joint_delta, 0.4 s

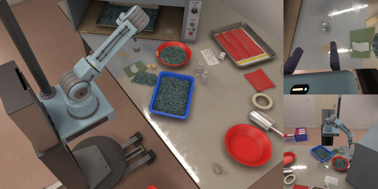R joints -2 62 50 100 -103 53 -93, 566 314 146, 35 9 -93, 0 -100 -9, 72. Torso joints 589. Base. Camera -56 -781 1228, 31 51 -80, 84 -54 -3

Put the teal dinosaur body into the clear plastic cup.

done
